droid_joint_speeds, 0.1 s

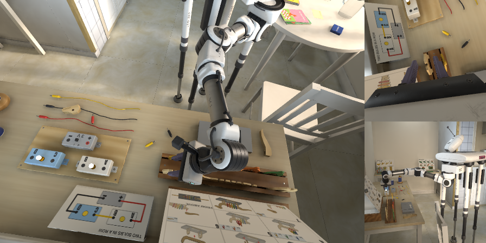R joints 71 104 -103 56 79 -96 -73, 663 -551 891, -28 -44 -85, -83 55 -2, 40. Torso joints 529. Base. Camera 774 -615 1432, -41 25 -88, 38 92 8

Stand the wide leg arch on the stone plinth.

[-0.02, -0.02, -0.01, -0.05, -0.04, 0.06, -0.16, 0.64, 0.000, 0.000, 0.000, 0.00]
